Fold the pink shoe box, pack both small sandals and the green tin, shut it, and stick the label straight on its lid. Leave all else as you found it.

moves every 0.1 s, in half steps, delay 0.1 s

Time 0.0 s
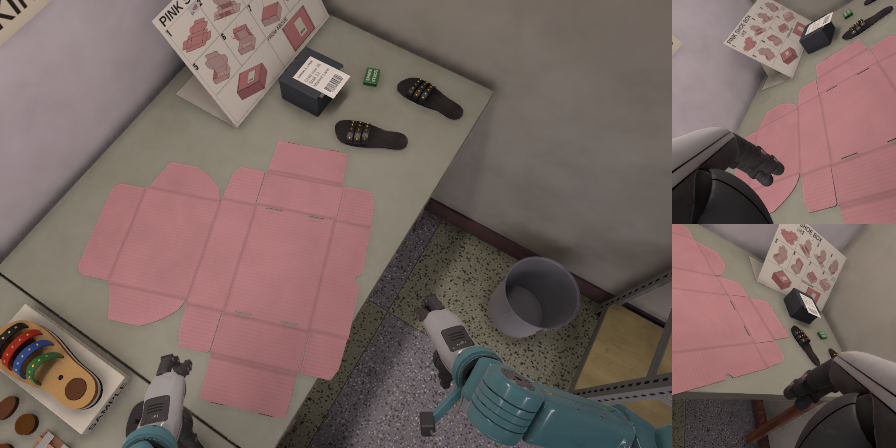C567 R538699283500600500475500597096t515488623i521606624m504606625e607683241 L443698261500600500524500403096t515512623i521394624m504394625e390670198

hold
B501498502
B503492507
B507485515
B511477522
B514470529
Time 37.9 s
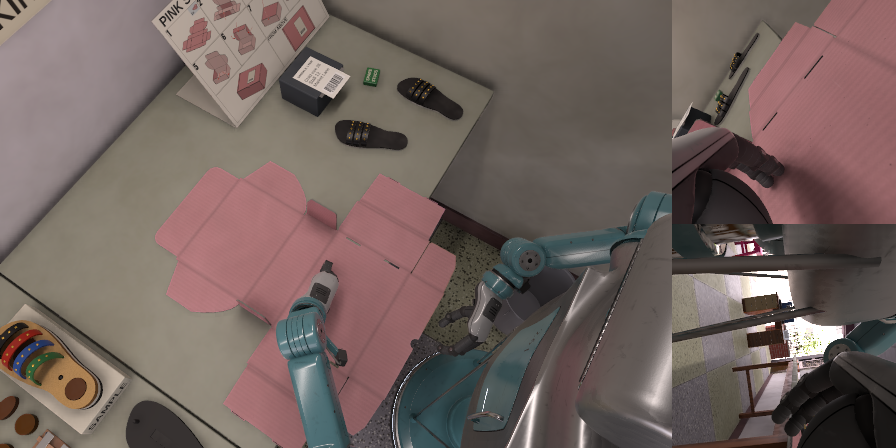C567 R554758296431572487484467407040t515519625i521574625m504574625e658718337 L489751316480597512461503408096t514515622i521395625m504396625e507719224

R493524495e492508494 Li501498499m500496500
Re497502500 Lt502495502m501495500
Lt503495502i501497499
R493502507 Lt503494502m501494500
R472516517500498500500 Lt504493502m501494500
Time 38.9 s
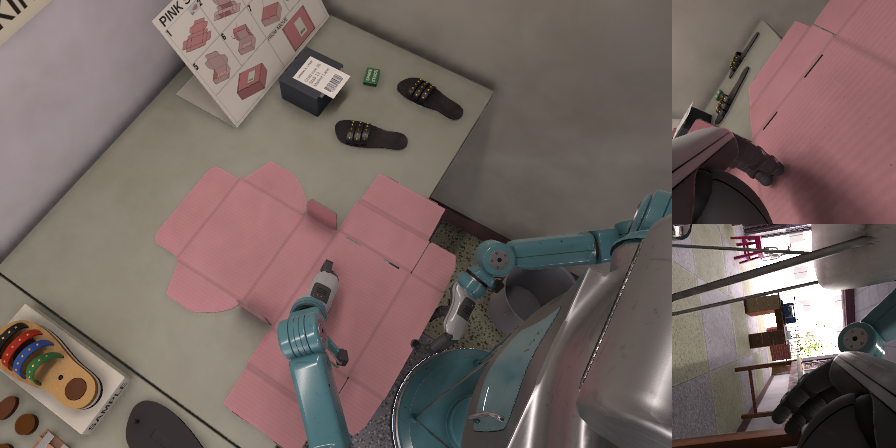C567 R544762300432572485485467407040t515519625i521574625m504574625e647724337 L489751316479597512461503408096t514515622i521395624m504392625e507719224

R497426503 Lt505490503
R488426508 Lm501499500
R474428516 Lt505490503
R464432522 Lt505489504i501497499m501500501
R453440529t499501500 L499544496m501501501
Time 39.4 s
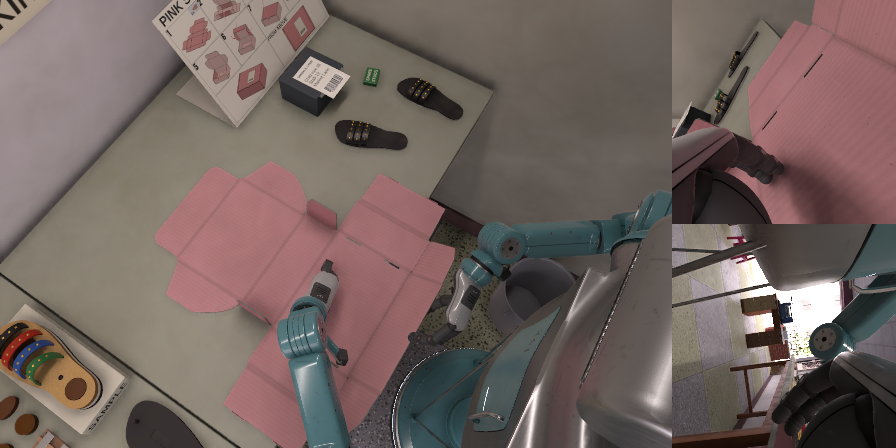C567 R541743302432572485485467407040t516519625i521574625m505574625e643724342 L489751316479597511461502408096t515514622i521394624m504391625e507719224

R444454537m499499500e438514521 Lt505488504
R436474542500500500500e433512518 Lm501502501
R433490542t496500499e433508518
R437508541t493500499e443506517 Lt505488504m501503501
R445520534t492499499e453506510 Lt506487504m501504501
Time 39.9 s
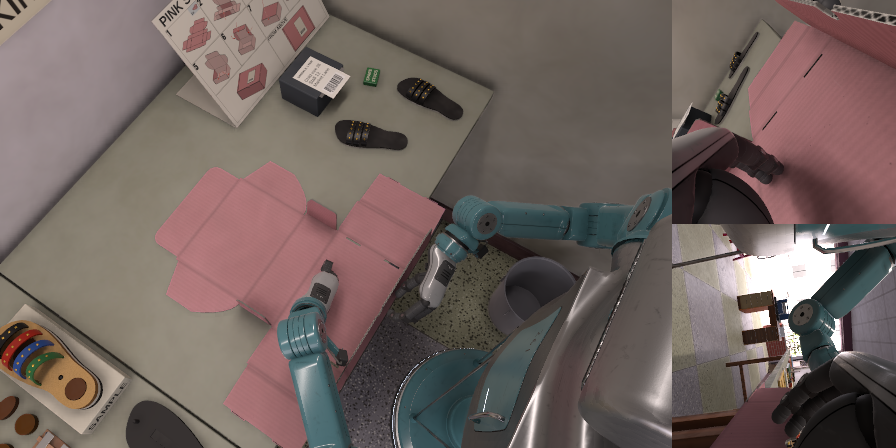C567 R526737311432572485485467407037t520522624i521574625m504574625e627726347 L489751316479597512461503408096t515514622i521394624m504391625e507719224

R453528529t492497500e464504505
R462528524t493496500e472502501 Lt506486504m501505501
R477522516t494494501
Lt506485504m501506501
R488514508t494490502 Li502498499
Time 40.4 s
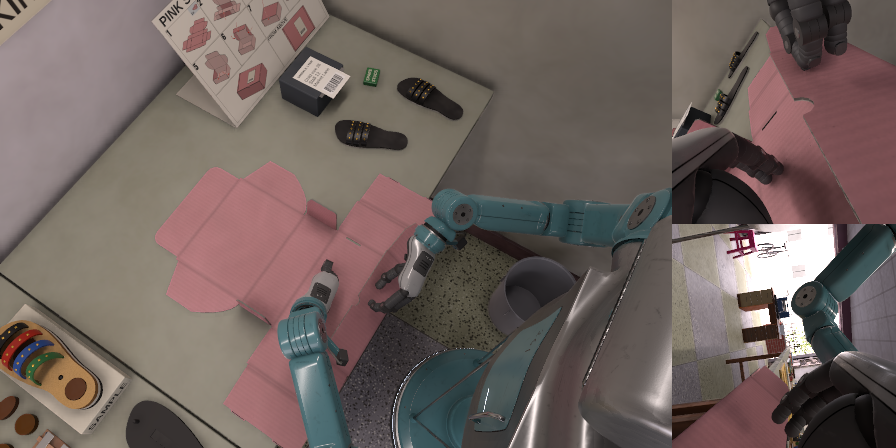C567 R520740315432572485485467407033t515526623i521574625m504573625e622727348 L489751316479597511461502408096t514514622i521394624m504391625e507719224

Rt494489502 Lm501507501
Rt494487502 Lt507484504
R510504505t494486502 Lm501507501
R548486499t494485502 Lt507483505
R582480504499500499500t496485501 Lt507482505m501507501
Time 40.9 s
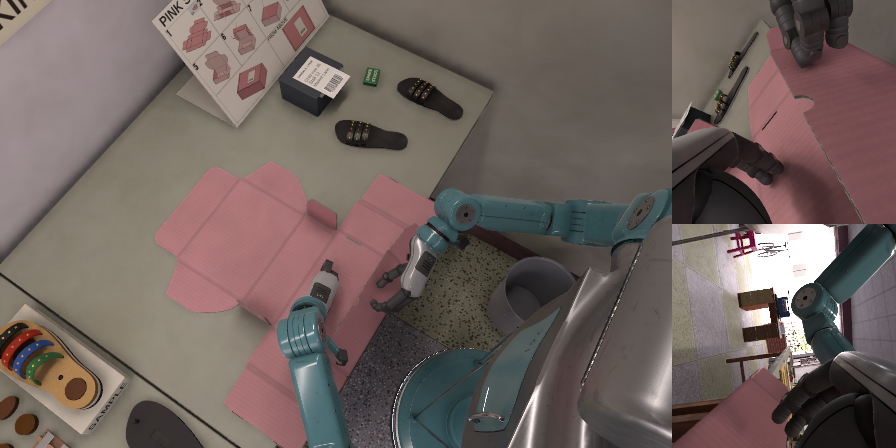C567 R523739315432572486485467407037t512521625i521574625m504573625e623727348 L489751316479597511461502408096t515515622i521393624m504392625e507719224

R600488512494500497500t499491500 Li501499500
R584500524485502492500t501496500e590466504 Lt506482505
R552504531475504487500t502499500 Li501500500
R528504534468504483500t503502499 Lt506482505m501507502
R519502536465506483500t503504499 Lt506481505
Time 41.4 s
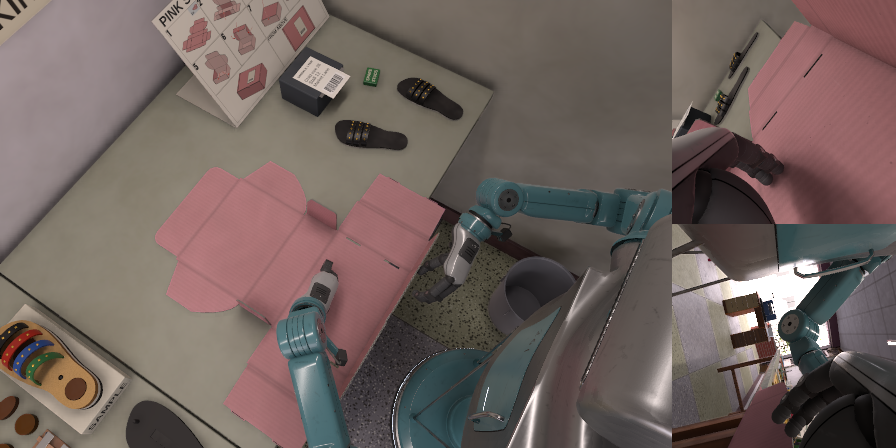C567 R543736319436574478481457412048t512511625i521574625m504573625e644720350 L489751316479597512461503408096t515514622i521393624m504393625e507719224

R519500536464506481500t503506499 Lt506481504i501501500
R519502536466506480500t502506500 Li501502500
R519502536467506481500 Lt506480504i501504501
R518502535465506483500 Li501505502m500507502
R517502536465506483500 Lt506478505i500508503
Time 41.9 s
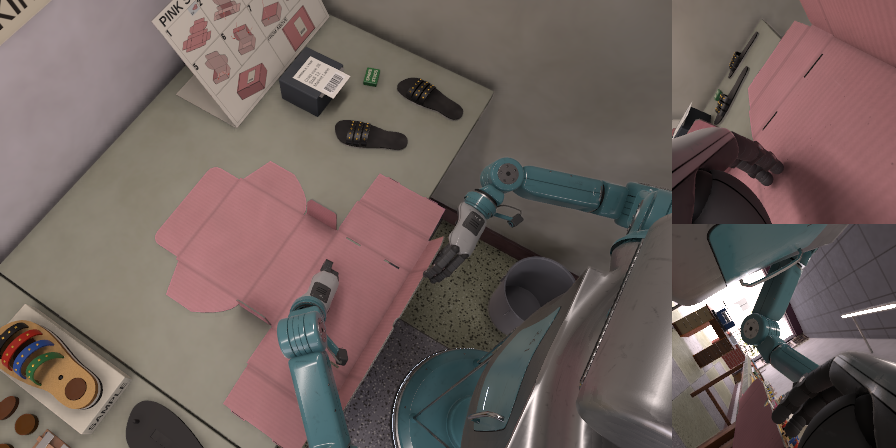C567 R549735327446573458467436431040t515519624i521574625m504573625e648717351 L489751316479597511461502408096t515515622i522394623m504393625e507719224

R514502539467506481500t500501500 Li500509503
R494508544472506485500 Li500511503
R458514549483504491500 Lt507477506i500511503
R430514545 Lt507476506i501512503
R418506534 Lt507475505i501513503
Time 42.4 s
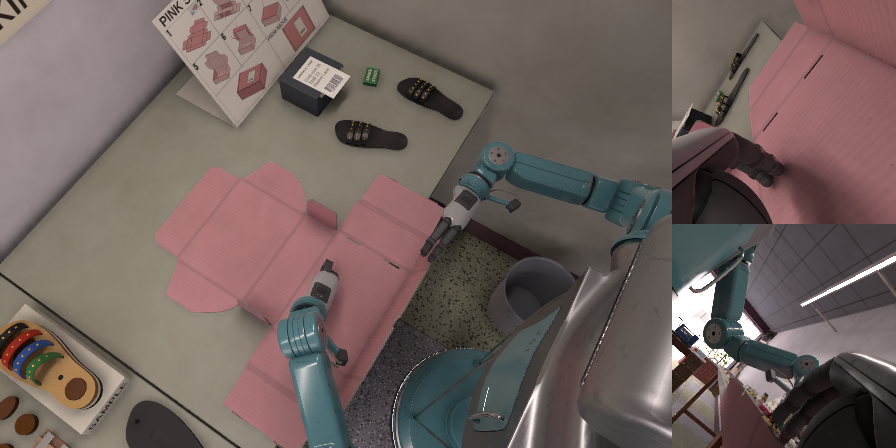C567 R545737338452567443457426448039t516520624i521574625m504573625e640719354 L489751317479597512460503408096t515514622i521395624m504395626e507719224

R416500514 Li501514503
R416498490 Lt507475505m501505501
R424496467 Li501515503
R439494445 Lt507474505
R462494429t498500500 Lt507473505m501504501
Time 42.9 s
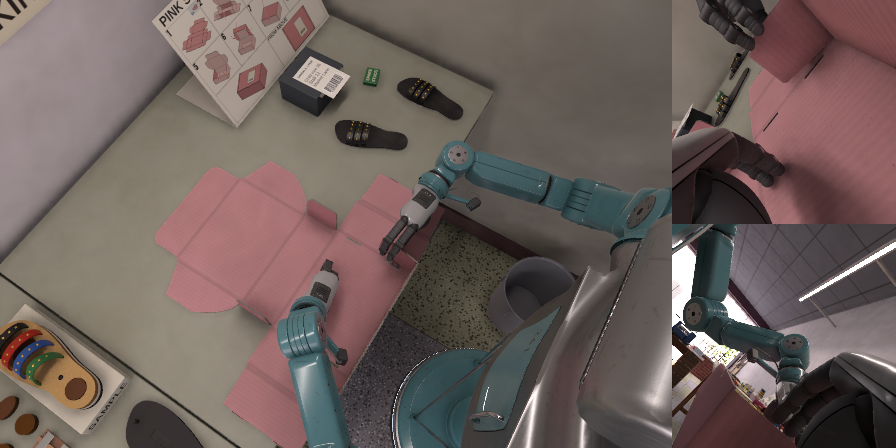C567 R526735334453568444457426448040t516519625i521574625m504573625e623723355 L489751317479597512461503408096t515515622i521395624m504395626e507719224

R485498421
R508504420t499501500e525512474 Lt507472506
R526512422e542508472
R530514443 Lm500503500
R514508474t501501500 Lt507472505
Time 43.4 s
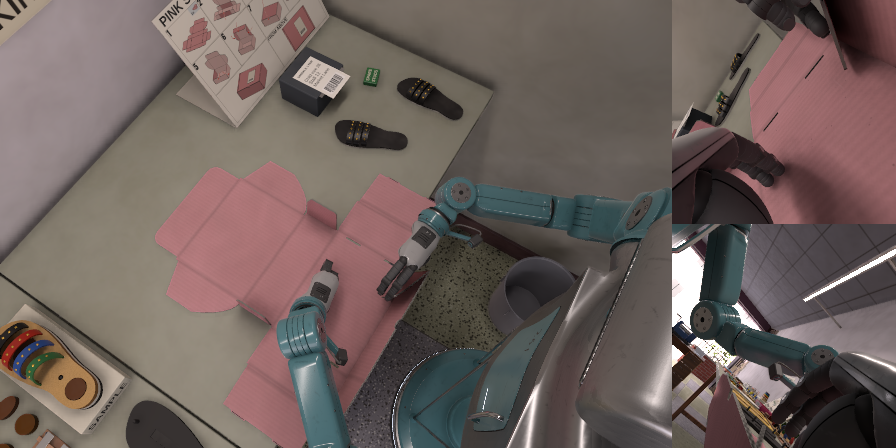C567 R528736314452568444456427448040t514519625i521574625m504573625e629726348 L489751317479597512461503408096t515514622i521395624m504395626e507719224

hold
R497502503
Rt501501500 Li500515504m500502501
R506484495
R521450478t502501500 Lm500502501
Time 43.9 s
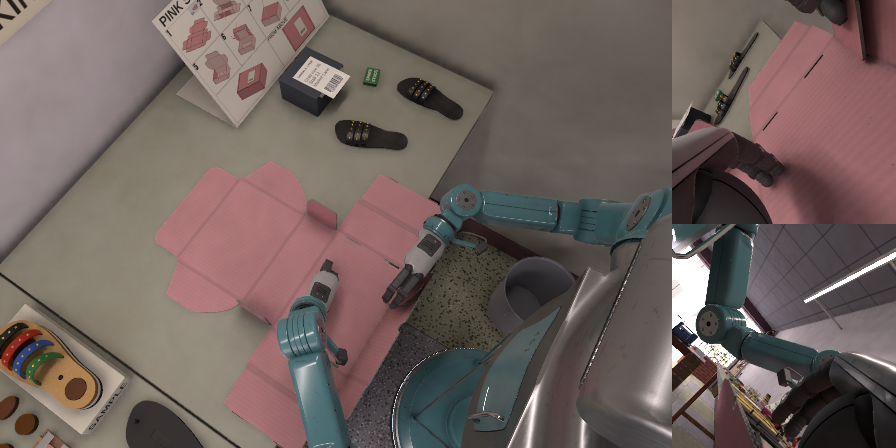C567 R529736313452568444457426448039t514520625i521574625m504573625e630726347 L489751316479597511461502408096t515513623i521395624m504395625e507719224

R544444462t502501499
R567470452 Lt507473505m501501501
R563516459t501499500
R536560478t500499501
R494564503
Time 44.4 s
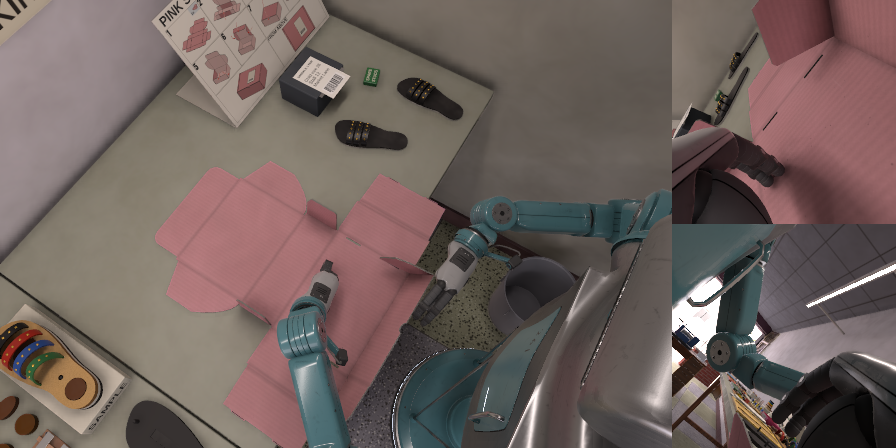C567 R543733302452568444456426448039t516520624i521574625m504573625e644722344 L489751316479597512461502408096t515513623i521395625m504395625e507719224

R456530526t499500500
R433496542
R428482546 Lt507474505m501500500
R459472526
R510460493t500499500 Lt507475505
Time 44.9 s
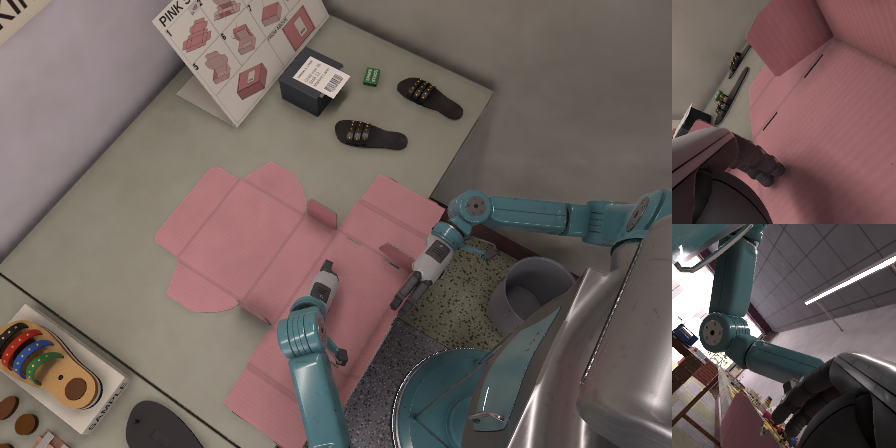C567 R531733310453568444457426448039t515520624i521574625m504573625e632725348 L489751316479597512461502408096t515513623i521396625m504395625e507719224

R532442482
R513424494 Lm500499500
R491434505 Lt507476505
R490468507 Li501515503
hold
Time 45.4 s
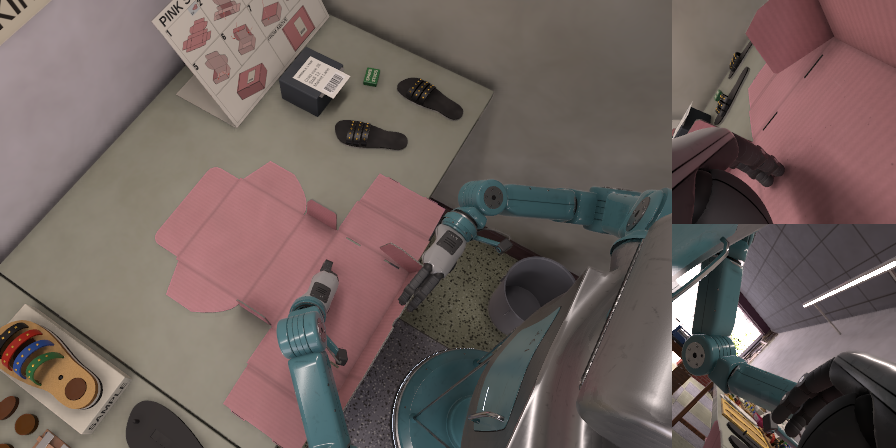C567 R535718308452568444456427448039t515520624i521574625m504573625e633722353 L489751316479597512461502408096t515513623i521395625m504395625e507719224

R497502503
hold
Lm500499500
hold
R496502504 Lt507476505
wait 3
R467504538t500494500i500505500m500506500 L496504493496498498500t502487503i500513502m500506500
R438506572t500489500i500511500m500512500 L493464490496496498500t501486502i500516501m500511500
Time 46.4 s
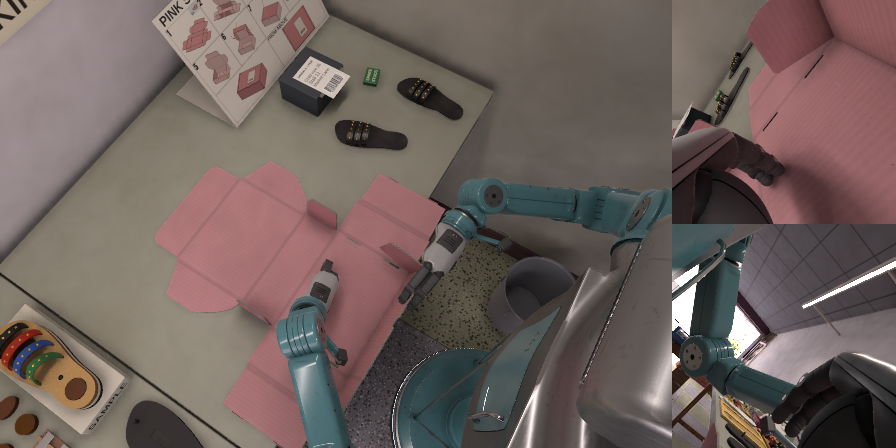C567 R534718308452568444457426448039t515520624i521574625m504574625e633722353 L489751316479597511461502408096t515512623i521395624m504393625e507719224

R427506583503500497500t500484500i500515500m500516500 L487430485t500489500m500512500
R434506568509502495500t500483500i500517500m501517500 L486408475t499493499i500509499m500512500
R444512540520504490500t500482500i500517500m501517500 L480406469t499491499i500511500m500512500
R453518516530506486500t500483499i500516499m500516500 L469416472499502496500t499489500i500512500m500512500
R457520504535506485500 L444440478498508491500t500489500i500506500m500512500
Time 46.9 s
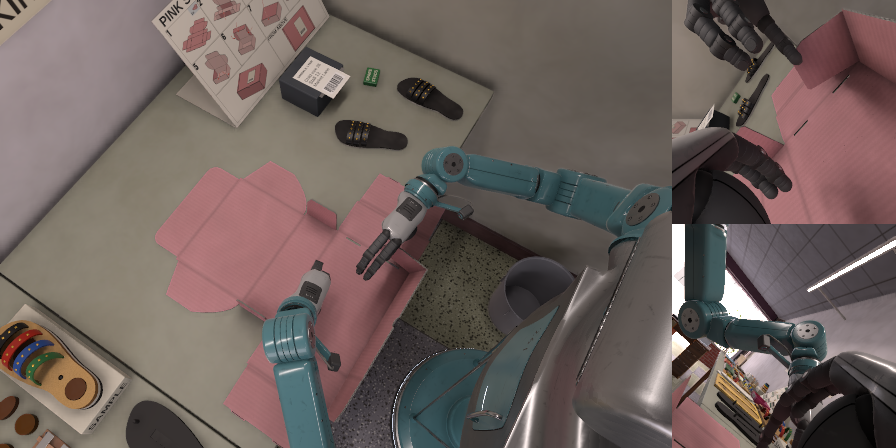C567 R517721325456575451452434442089t515495625i521599626m504598626e617720360 L485731311480597510462501408062t515492624i521419625m504413625e500714222

R459518499535506482500 L420466483496512487500t500490500i500505500m500512500
R457520501535508482500 L404488490495516483500i500506499m500502499
R457520501533508483500 L400500494494516481500t501478495i500518496m500506498
R459520499533506483500 L408512497494516484500t500499500i500501500m500502500
R460520501533506483500 L422526498495514486500t500494499i500502500m500505500
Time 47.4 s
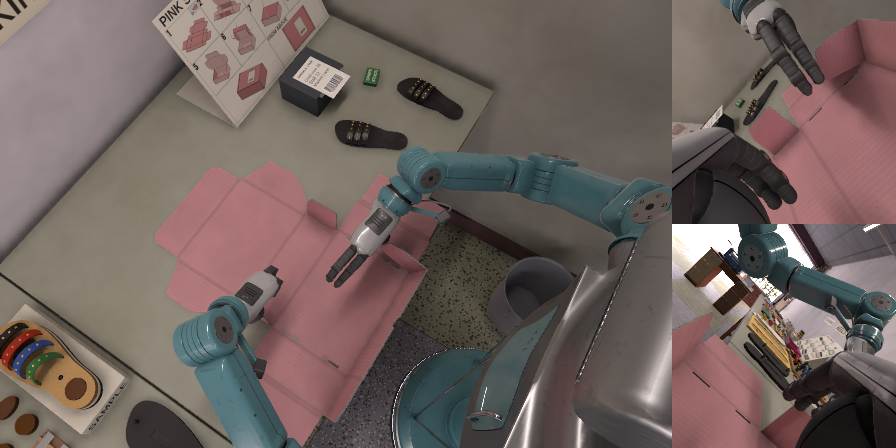C567 R507726326467592480440464429096t515488623i521604625m504606626e603714366 L463725307495600507451504413028t516473623i521434623m504425624e490701228

R459520499535506485500 L453544499495508488500t499509502i500492502m500500501
R459524499535506485500 L482554498496502493500
R459538497530504486500 L496540498496500498500
R461556492525504488500
R468578489515502492500
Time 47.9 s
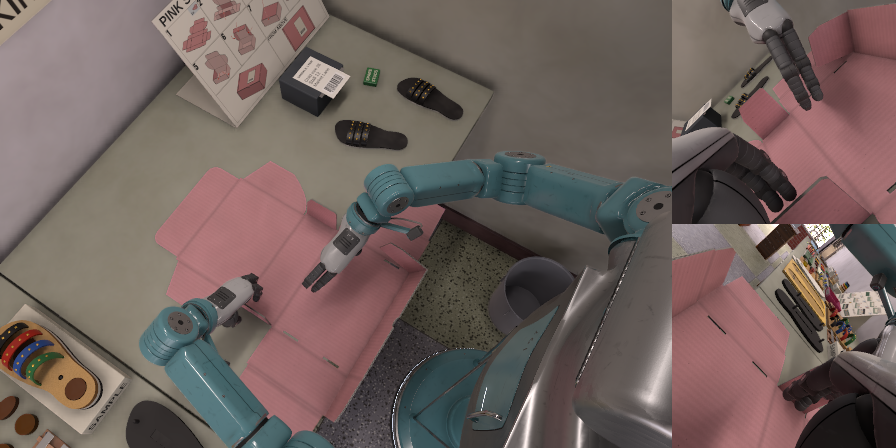C567 R495736327482598512433497426096t515488623i521604625m504606626e583709362 L455734307503600504446505416039t515480625i521427625m504426625e488692237

R478588488
R489576491
R496554496
R499540499
R501540501m500501500
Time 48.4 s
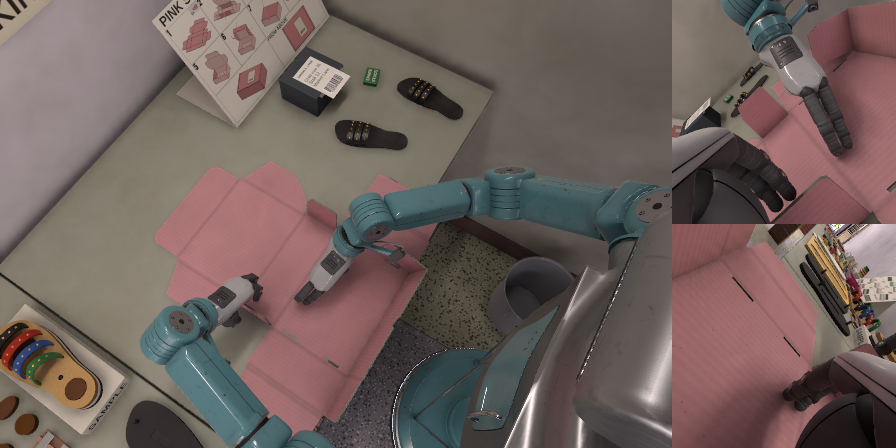C567 R492751325482597513433497426096t515486623i521603625m504605625e582713357 L455734307502600504447504416039t515480625i521427625m504426625e488692237

R503540503i500504499 L497504500
R504540504t501503501m501503499
Ri502505498
Rt502504502i502506498m501501500
Rt503505502i503505498
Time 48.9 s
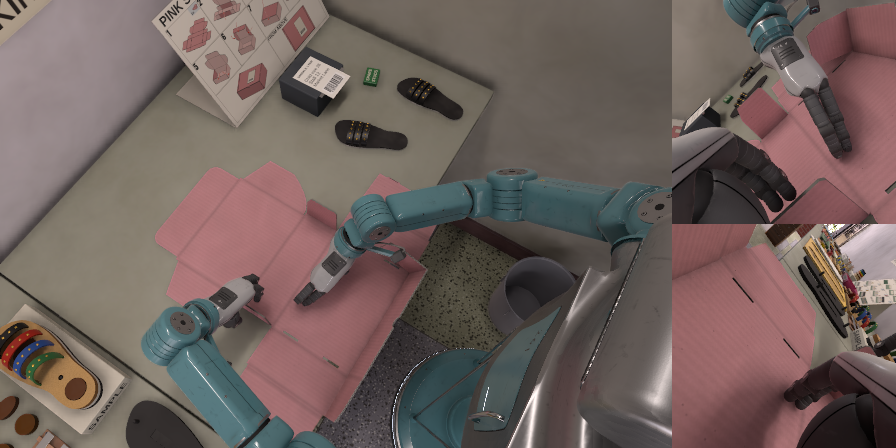C567 R492751325481597513433497426096t513485622i520605624m504607625e583713357 L456734307502600504447504416039t515480625i521427625m504426625e488693237

Ri503504499m500499501
Rt503507503
Rm499499501 L494502503
Rt504508503i502502499
Rt504509503
Ri502501500m499499502
